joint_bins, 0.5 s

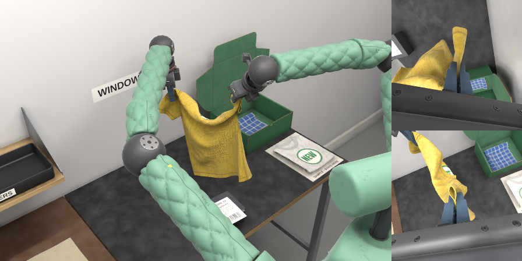R joints 129 43 -96 120 86 -91 -96, 684 -132 447, 61 -9 -79, -16 -99 0, 3. L joints 111 9 -99 55 117 -95 -78, 950 -58 353, -6 -11 -99, 83 -56 2, 3. Torso joints 552. Base. Camera -199 735 1223, 63 -50 -59, -63 -78 -2

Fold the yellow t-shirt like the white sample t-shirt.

128 131 128 145 115 134 135 0 131 117 128 109 122 119 68 0 128 128 128 128
